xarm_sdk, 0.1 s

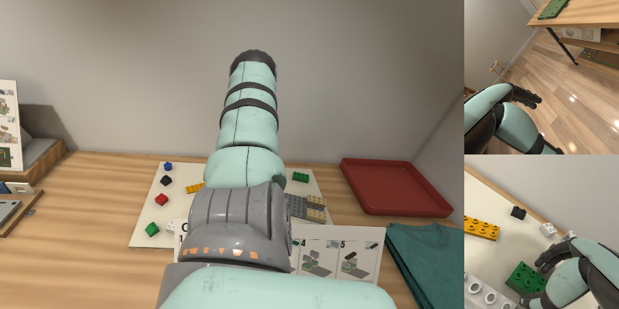R 43 -646 837, 21 0 -98, -1 -100 0, 40, tips 13 13 104, 20 66 105, 5 66 105. L 306 152 921, -5 0 -100, -100 0 5, 81, tips 13 10 103, 18 -89 104, 3 -89 105. Base. Head -84 38. Camera 34 -89 1445, 4 -78 -62, -99 -11 7
right.set_servo_cartesian([43.1, -645.8, 836.7, -179.7, -11.9, -0.8])
right.set_gripper_position(424)
right.move_thumb(12.9, 13.3, 104.4)
right.move_index(19.9, 65.7, 105.2)
right.move_middle(5.2, 66.4, 105.1)
left.set_servo_cartesian([306.1, 152.0, 921.3, 177.0, 0.0, -90.0])
left.set_gripper_position(850)
left.move_thumb(12.7, 10.3, 103.3)
left.move_index(17.8, -89.0, 104.3)
left.move_middle(3.5, -89.5, 105.3)
base.move(0.0, 0.0, 0.0)
head.move(-83.9, 38.1)

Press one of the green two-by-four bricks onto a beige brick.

right.set_servo_cartesian([43.0, -645.7, 830.4, -179.8, -11.8, -0.8])
right.set_gripper_position(328)
right.move_thumb(12.8, 17.7, 104.4)
right.move_index(19.9, 60.8, 105.2)
right.move_middle(5.2, 61.4, 105.0)
left.set_servo_cartesian([306.2, 152.4, 921.2, 177.1, 0.0, -90.0])
base.move(0.0, -0.2, 0.0)
